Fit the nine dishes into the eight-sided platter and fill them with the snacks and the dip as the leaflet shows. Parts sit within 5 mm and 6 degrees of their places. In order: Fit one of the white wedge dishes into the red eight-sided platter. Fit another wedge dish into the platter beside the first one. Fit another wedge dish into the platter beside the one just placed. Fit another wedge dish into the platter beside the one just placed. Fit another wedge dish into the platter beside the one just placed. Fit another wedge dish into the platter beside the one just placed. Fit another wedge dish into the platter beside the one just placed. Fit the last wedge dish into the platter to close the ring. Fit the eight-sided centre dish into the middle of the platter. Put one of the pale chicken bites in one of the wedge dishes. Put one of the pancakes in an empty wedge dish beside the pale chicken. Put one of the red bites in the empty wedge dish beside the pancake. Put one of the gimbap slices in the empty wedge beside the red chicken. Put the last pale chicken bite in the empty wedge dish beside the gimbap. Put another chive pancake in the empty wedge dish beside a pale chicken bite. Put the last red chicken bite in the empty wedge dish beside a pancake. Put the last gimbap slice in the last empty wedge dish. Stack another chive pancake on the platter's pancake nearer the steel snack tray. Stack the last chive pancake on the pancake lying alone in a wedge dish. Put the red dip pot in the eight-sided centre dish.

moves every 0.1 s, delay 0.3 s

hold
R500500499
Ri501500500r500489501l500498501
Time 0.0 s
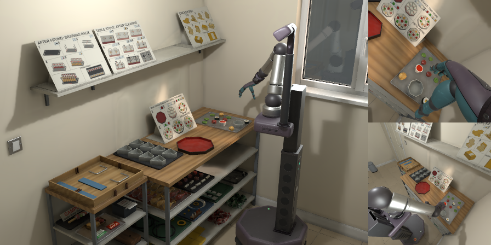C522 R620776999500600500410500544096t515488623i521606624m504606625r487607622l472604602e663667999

Ri502500500m501500500r500458494l502476507
Rm502500500r502436467l506446496
Rm502500500r503447447l507438468
Ri501500500r502475452l504460454
hold
Rl501500485
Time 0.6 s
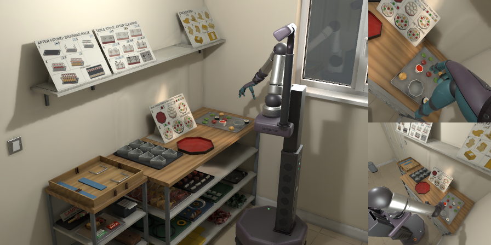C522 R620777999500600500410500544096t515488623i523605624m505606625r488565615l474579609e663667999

Rr500500498l501500497
Rl501500498 B501502500
B502508499
Rl500500498 B504517497
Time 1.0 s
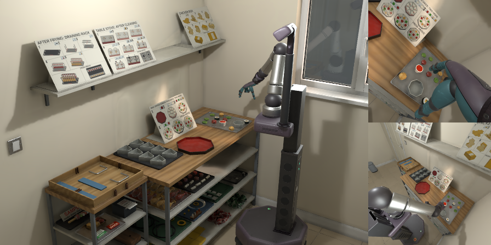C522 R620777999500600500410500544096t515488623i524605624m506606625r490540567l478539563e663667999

R499499498l500500498 B506526495
B508534494
B509541492
B511548491
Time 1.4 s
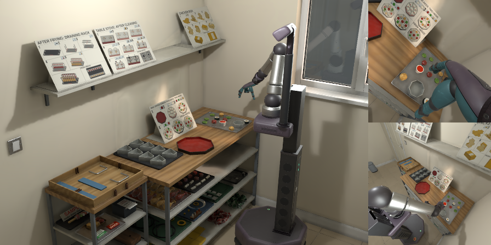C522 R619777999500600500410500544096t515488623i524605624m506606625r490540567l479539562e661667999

B512554490
B514559490
B515563489
B516567488
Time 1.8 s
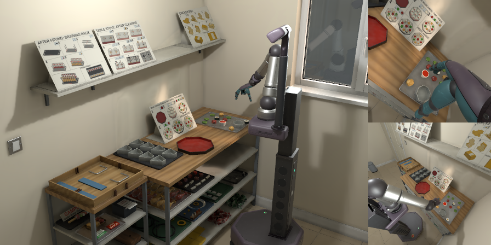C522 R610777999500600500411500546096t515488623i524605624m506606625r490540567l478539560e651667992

B516569487
B517571487
B517571487
B516570487
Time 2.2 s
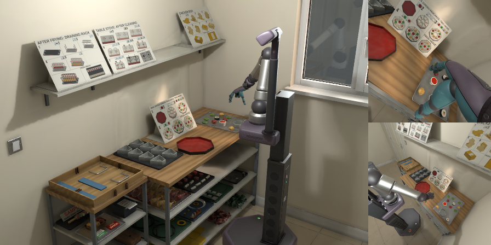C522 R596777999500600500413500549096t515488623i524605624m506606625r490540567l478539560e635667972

B516568487
B515566488
B514562489
B513557490
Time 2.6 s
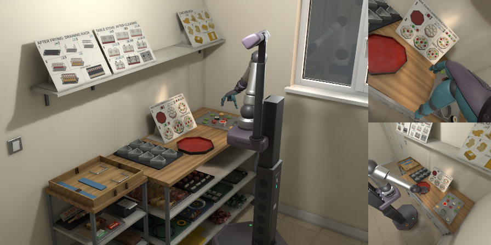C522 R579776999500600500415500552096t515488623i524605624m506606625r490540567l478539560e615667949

B512551491
B511544492
B509537493
B507530494
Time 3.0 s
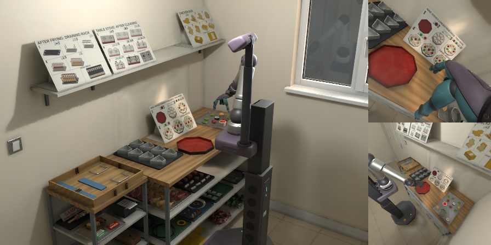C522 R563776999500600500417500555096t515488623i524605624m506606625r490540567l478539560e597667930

B505522496
B503513498
B501505499
hold
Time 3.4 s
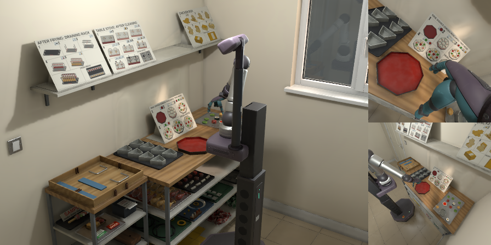C522 R553776997500600500418500557096t515488623i524605624m506606625r490540567l478539560e585667919

hold
hold
hold
hold
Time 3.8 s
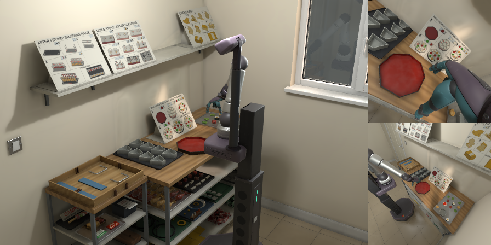C522 R551776995500600500418500557096t515488623i524605624m506606625r490540567l478539560e583667916

hold
hold
Re498503497
R500499499e496505494
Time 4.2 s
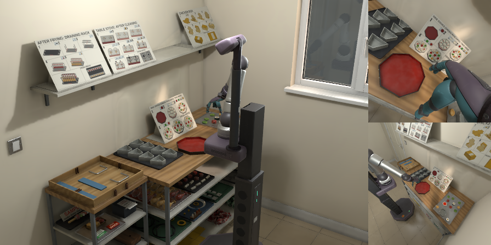C522 R551776995500600500418500557096t515488623i524605624m506606625r490540567l478539560e583667916

Re495508492
Re494509491
Re493511490
Re493513489
R500499500e492516488
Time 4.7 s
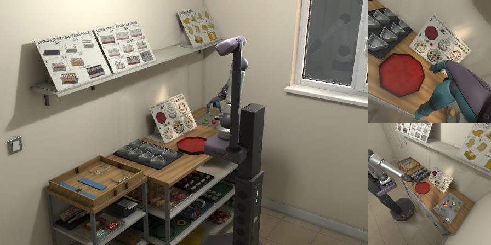C522 R551776995500600500418500557096t515488623i524605624m506606625r490540567l478539560e582668915

Re491518487
Re491520486
Re491521485
Re491523485
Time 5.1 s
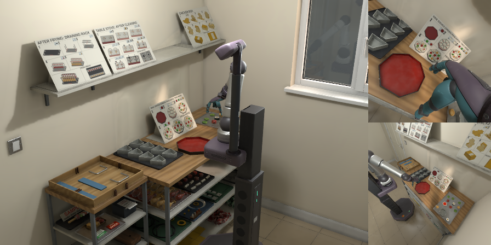C522 R551776995500600500418500557096t515488623i524605624m506606625r490540567l478539560e580672912

Re491524485
Re491525486
Re491525487
Re492525488
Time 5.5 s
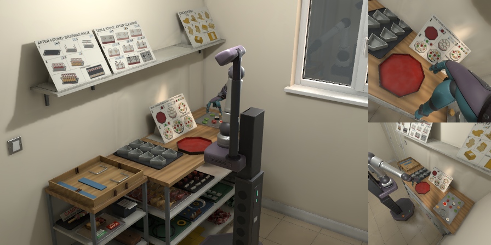C522 R551776995500600500418500557096t515488623i524605624m506606625r490540567l478539560e577679907

Re493525489
Re493525490
Re494526490
Re494527491
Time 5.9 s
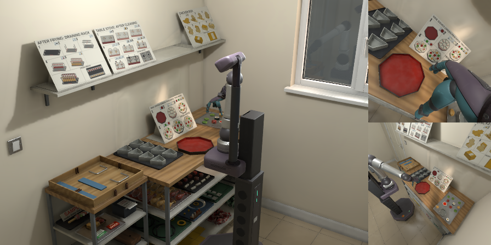C522 R551776995500600500418500557096t515488623i524605624m506606625r490540567l478539560e574687903

Re495527491
Re495527492
Re495527493
Re496527494
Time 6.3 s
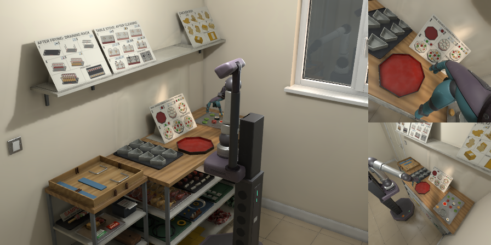C522 R551776995500600500418500557096t515488623i524605624m506606625r490540567l478539560e572696899

Re496527494
Re497527495
Re497526496
Re498522497
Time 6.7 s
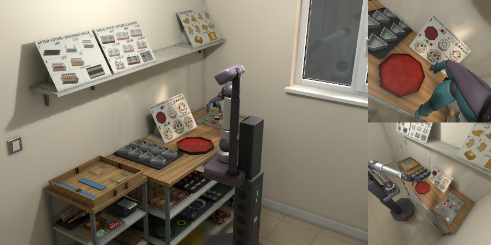C522 R551776995500600500418500557096t515488623i524605624m506606625r490540567l478539560e570704897

Re499518498
R501501499e499514499
Re499511499
hold
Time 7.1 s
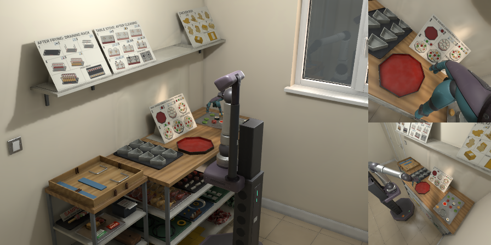C522 R551776995500600500418500557096t515488623i524605624m506606625r490540567l478539560e569713895

hold
R500500500
hold
hold
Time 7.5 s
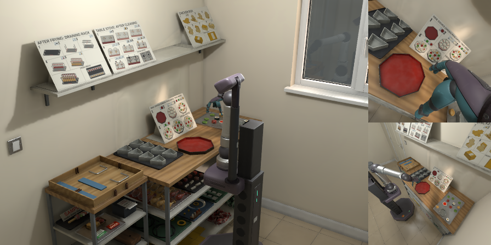C522 R551776995500600500418500557096t515488623i524605624m506606625r490540567l478539560e569717895

R492505496t500505501i500493501m500495500
R483511492
R470518487t500505501m500495500
R460524483t500503501i500499500m500499500
R449531478t500509502i500497501m500497501r500500499l501500499
R442535474t500502500i501500500m500497500
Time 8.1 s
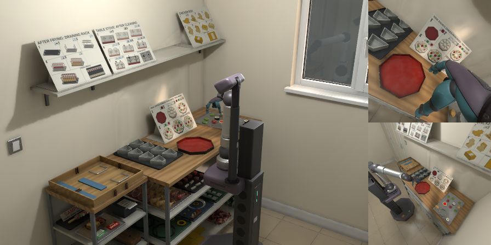C522 R550778994500600500418500557095t515492624i524600625m506603625r490540567l478539560e568717894

R437538472t500506501i500497501m500496500
R436539471t500512501i500494501m500494500r500500497l500500498
R435540471t500498500i500501500m501500500r500501500l500500501e501503499
R435540471t500495499i500503499m500502500l500500501e504503508
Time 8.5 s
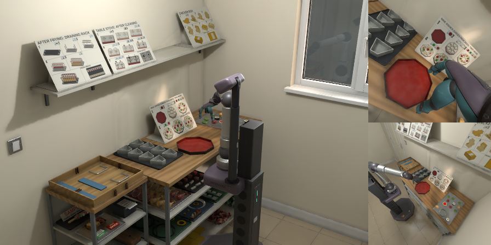C522 R534787988500600500418500557085t515498625i524597626m506599626r490540566l479539560e566717890

R435540471t500491498r500500502
R435540471r500500501
R435540472500499501500
R435539472
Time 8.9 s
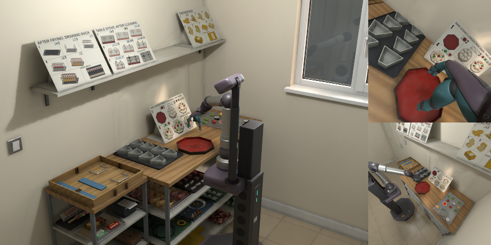C522 R513800979501600500418501557082t515499626i524596626m506597626r490540565l479539560e566717889

R438537474
R444535475
R455533480
R466533484
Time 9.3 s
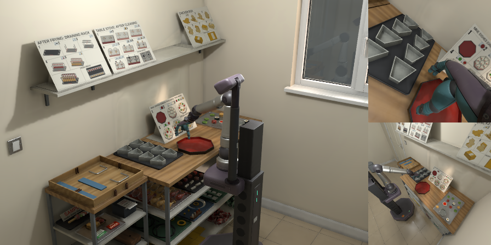C522 R492813970501600499418501557088t515496624i524598625m506599626r490540566l479539560e568718900

R480530490
R491526495
R498517498
R501509500
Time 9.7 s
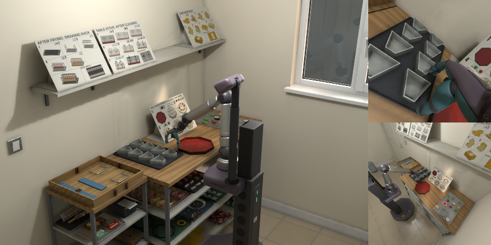C522 R476824963500600499418501557088t515495624i524598625m506599626r490540566l479539560e561720913

hold
hold
hold
hold
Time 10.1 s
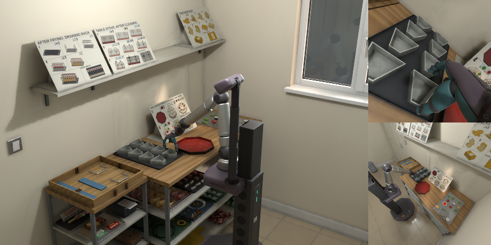C522 R473831962500600499418500557088t515495624i524598625m506599626r490540566l479539560e556721916

hold
hold
R502499500
hold
R502498500
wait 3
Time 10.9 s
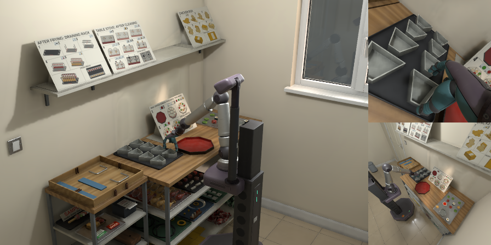C522 R474831962500600500418500557088t515495624i524598625m506599626r490540566l479539560e556721916

hold
R502509499501499500500
R503517498
R503522498
R503520499
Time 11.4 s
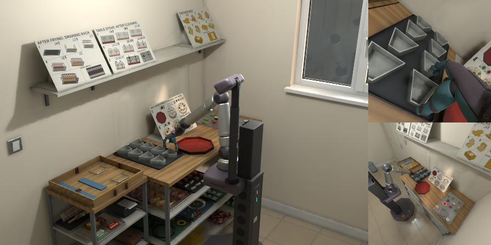C522 R474831962500600500418500557088t515495624i524598625m506599626r490540566l479539560e556721916

R502514499
hold
hold
hold
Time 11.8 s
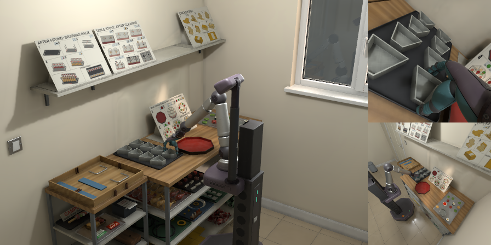C522 R474837962500600500417500556088t515495624i524598625m506599626r490540566l479539560e552722917

hold
R501499500t500507500i500494500m500495500
Rt500513500i500488500m500489500
Rt500512500i500492500m500489500
Rt500501500i499500500m500501500
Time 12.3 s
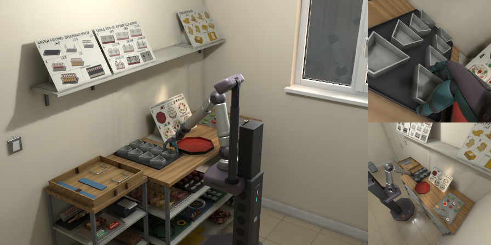C522 R474839962500600500417500556088t515496624i524598625m506598626r490540566l479539560e551723917

Rt500510501i499498501m500499500r500500499l500500499
Rt501519501i499493501m500495500r500500497l501500497
R501497500t501524500i500488501m500490499
R501490500t501522500m500489499r500500497
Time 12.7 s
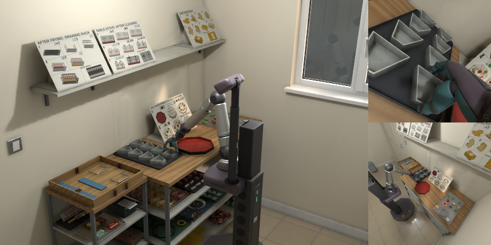C522 R474839962500600500417500556078t515500624i524593625m506593626r490540566l479539560e551723917

R501479501t501522499i499487500m500488499r500500497l501500497
R503466503500497500500
R506459508500494500500r500500497
R513465520499488500500r500500497l500500498
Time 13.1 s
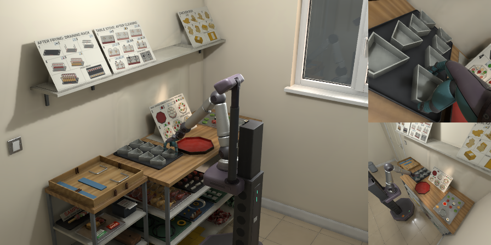C522 R474837962500600500417500556075t515503625i524593626m506594625r490540563l479539557e551723917

R520476531499482500500e543509532
R526486543499477500500r500501497l500500498e546518547
R532491553500472501500e552529559
R537495560500469501500e555539565
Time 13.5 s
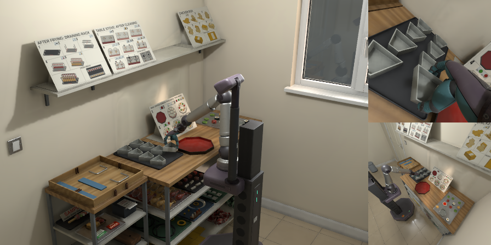C522 R477826965501600500413500549075t515503625i523593625m506593625r490540559l479539554e561721917

R538497560500469501500i500488501r500501499l500501499
R536500556500472501500
R530503547500475501500
R525507538500480500500r499501499l500501499
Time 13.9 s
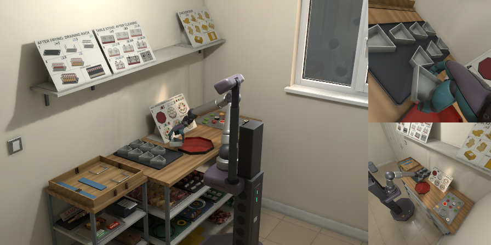C522 R486824982501600500402501521075t515503625i523593625m506593625r490541557l479539552e577729934

R518511527500485500500
R512511517500491500500
R506508508500495500500
hold
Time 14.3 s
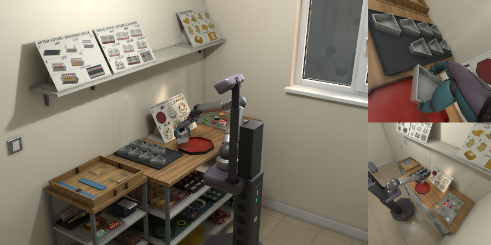C522 R496825997500600500400500493075t515503625i524593625m506593625r490542556l478541551e588743950

hold
hold
hold
hold
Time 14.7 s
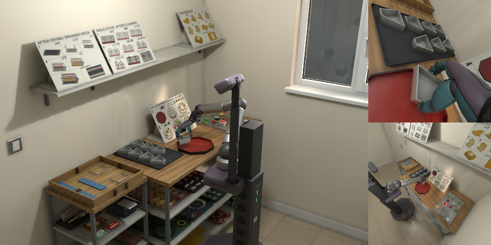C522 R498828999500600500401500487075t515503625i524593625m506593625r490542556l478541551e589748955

R500499498
R499499498
hold
R500499498
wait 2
R501502499
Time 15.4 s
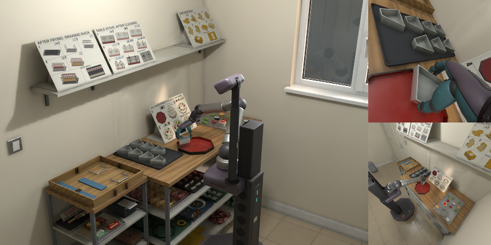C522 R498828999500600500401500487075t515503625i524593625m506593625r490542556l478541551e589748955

R500507500499501499500
R500515500
R500520500
R500521499
R499517499
R497512498
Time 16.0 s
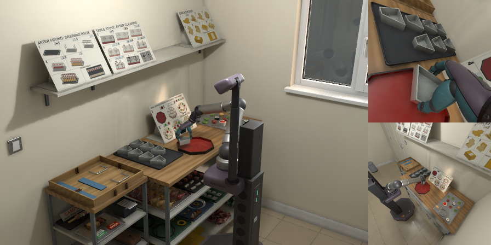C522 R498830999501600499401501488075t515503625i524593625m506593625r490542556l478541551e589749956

R495507498
R495504498
R496502498
R497502498
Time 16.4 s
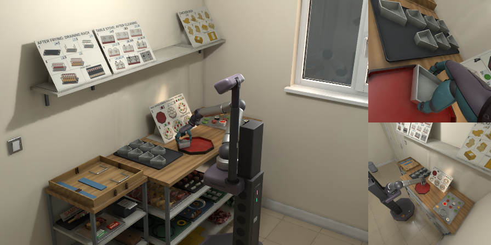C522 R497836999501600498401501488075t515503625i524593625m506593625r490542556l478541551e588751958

hold
R500501499
hold
hold
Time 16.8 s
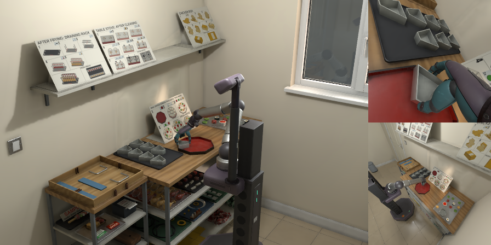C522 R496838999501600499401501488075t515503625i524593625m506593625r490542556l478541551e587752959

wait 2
R500500499t501517500i499491501m499492500r500501500l500501500
R500501499t500506500i500497500m500497500
R500500499t500499500i500501500m500501500r500499500l500499500
R500498499t500497500i500503500m500503500r500499500l500499500
R501490499t500496500i500505500m500505500
R499480498501502500500
R492471494501507500500t500497500i500502500r500500502l501500501
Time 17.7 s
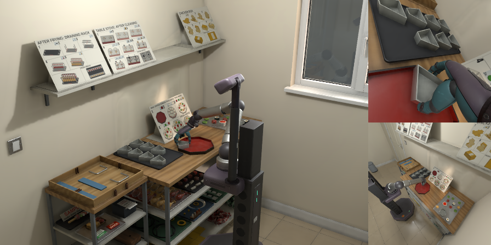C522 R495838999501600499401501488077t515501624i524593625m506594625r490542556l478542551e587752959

R482467487501513500500t500498500r500498503l501499503
R464474477500520500500t500498500r500499506
R449483469500526501500r500499504l501499506
R439493463500529501500r500500503
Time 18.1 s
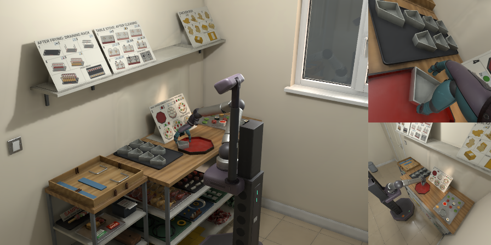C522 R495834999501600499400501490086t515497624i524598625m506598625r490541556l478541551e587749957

R437497461501530501500r500500502
R440498463501528500500r500500502l500500502
R445498466501526500500r500500502l500500502
R452499471501522501500r500500502
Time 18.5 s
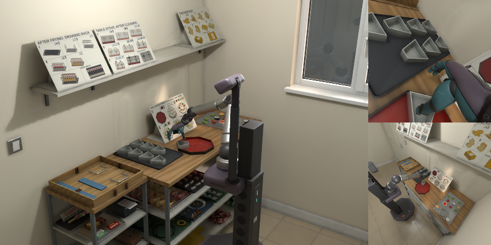C522 R481827992501600499401501516088t515495624i524598625m506598625r490540562l479539557e575738948

R460501476502519501500r500500502
R471505482502514501500
R480508487501510501500
R489507493
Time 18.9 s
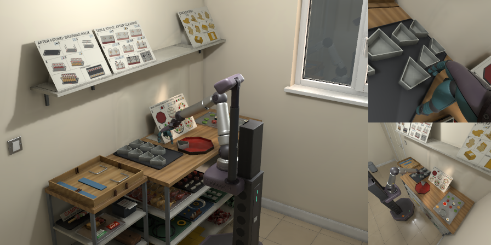C522 R462828981501600499410501544088t515495624i524598625m506598625r490540564l478539559e553729934

hold
hold
hold
hold
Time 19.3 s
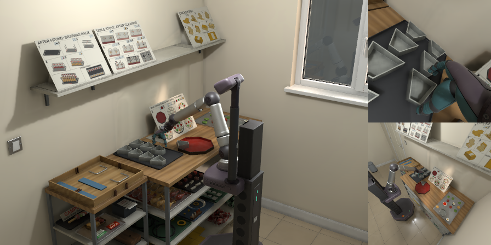C522 R454830976500600500417500556088t515495624i524598625m506598625r490540566l478539560e542728927

hold
hold
R502500500
hold
R502500500
hold
R501500500
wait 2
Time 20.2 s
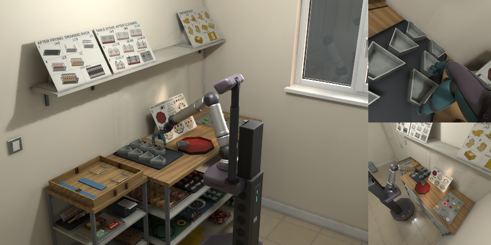C522 R454830976500600500417500556088t515495624i524598625m506598625r490540566l478539560e541729926

R501509500
R501518500500500499500
R501524500
R501522500
R501514499
hold
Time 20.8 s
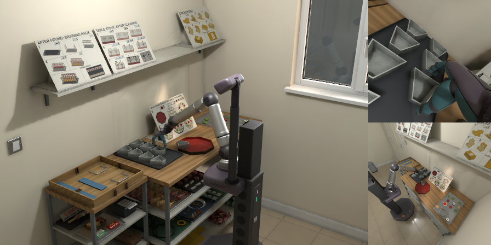C522 R454834976500600500417500556088t515495624i524598625m506598625r490540566l478539560e540729927

hold
hold
Rt500506500i499494500m500494500
Rt500512500i499488500m500488500
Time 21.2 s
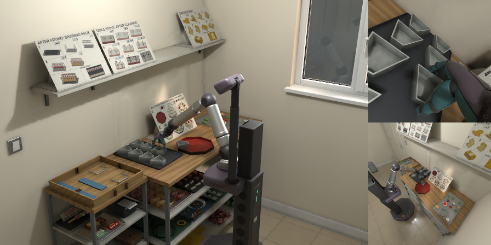C522 R454839976501600500417501556088t515495624i524598625m506598625r490540566l478539560e537731928

Rt500512500m500488500
Rt500503500i500501500m500499500
Rt501513502i500499501m500498500r500501498l500500498
Rt501522501i500494501m500494499r500500497l501500497
R501497500t501523500i499490501m500490499
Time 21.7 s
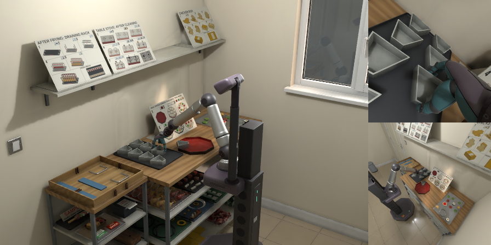C522 R454839976501600500417501556077t515500624i523591625m506591625r490540566l478539560e537731928

R501490500i499488500m500488499r500500497l501501497
R501479500r500500497
R503467501500497501500t500520499l500500498
R507461501500492500500r500500497l500500498
